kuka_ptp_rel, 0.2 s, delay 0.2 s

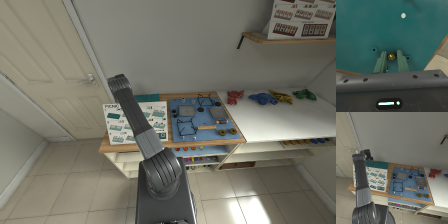R joints -27 80 23 0 77 3, 766 281 68, 0 0 -100, -40 92 0, 23. Torso joints 536. Base. Head -6 46. Camera -86 -7 759, 69 -8 -72, -11 -99 0

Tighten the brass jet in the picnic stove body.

PTP_REL {A1 0.00, A2 -0.13, A3 0.34, A4 -0.01, A5 -0.48, A6 -24.98}
